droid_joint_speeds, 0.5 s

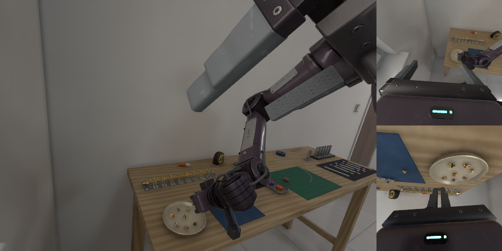R joints 22 42 -74 92 29 -102 103, 396 -325 64, 11 -74 -66, 95 27 -13, 8. L joints 65 40 -54 114 -67 -10 -102, 495 -23 414, 30 -68 -67, -94 -32 -9, 110. Torso joints 902. Camera 601 123 425, -30 -93 -23, -95 28 11

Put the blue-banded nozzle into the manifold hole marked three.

[-0.17, 0.35, 0.24, 0.33, -0.44, 0.24, -0.90, 1.00, 0.00, 0.00, 0.00, 0.00, 0.00, 0.00, 0.00, 0.00, 0.000]
